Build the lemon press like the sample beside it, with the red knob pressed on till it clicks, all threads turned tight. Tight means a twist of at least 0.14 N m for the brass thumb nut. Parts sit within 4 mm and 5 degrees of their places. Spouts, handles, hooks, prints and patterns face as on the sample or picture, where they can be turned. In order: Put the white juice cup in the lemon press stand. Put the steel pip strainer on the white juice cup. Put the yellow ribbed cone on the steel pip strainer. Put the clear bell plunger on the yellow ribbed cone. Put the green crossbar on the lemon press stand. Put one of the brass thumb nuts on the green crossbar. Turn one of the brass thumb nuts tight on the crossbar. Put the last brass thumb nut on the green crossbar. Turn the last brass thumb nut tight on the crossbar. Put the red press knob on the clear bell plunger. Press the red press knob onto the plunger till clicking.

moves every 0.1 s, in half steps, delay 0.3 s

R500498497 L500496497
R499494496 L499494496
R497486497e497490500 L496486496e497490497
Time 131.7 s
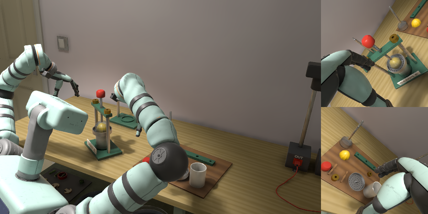C523 R494618478500600500570500571081t513490603i518589604m503590605e507596396 L410608524500600500430500429081t513510603i518411604m503410605e340610532

R496478496501500499500e494480497 L496478496501500499500e492478494
R495470494e493472495 L496470493e489470491
R497464494e492464497 L495464491e491462490
R499458496e489456494 L497458494e489454488
R499452496e487452495 L500452497e489450488
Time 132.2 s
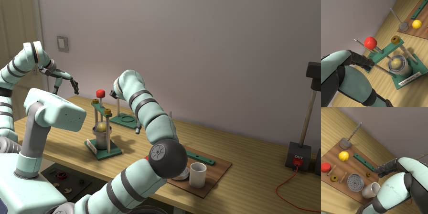C523 R493614478500600500570499571081t513490603i518589604m503590605e505592395 L409604523501600500430501429081t513510603i518411604m503410605e339606530

R499448496e486452496 L499448496e493448490
R499450499501500499500e486452496 L499448496501500499500e493450490
R500456500e487454495 L499454499e491452490
R500456497e489454497 L499456499e491452490
R500456497e489454497 L500456497e493450490
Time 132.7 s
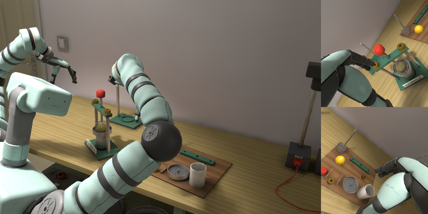C523 R493601477501600501570499571081t513490603i518589604m503590605e501578392 L409591522501600501430501429081t513510603i518411604m503410605e336591527

R500458497e489454497 L500456497e493452490
R500458497e489456497 L500458497e493454490
R500460497e490458498 L500460497e495456491
R499458499e490458498 L500458497e496454493
R500454500e489456499 L499454499e495452491
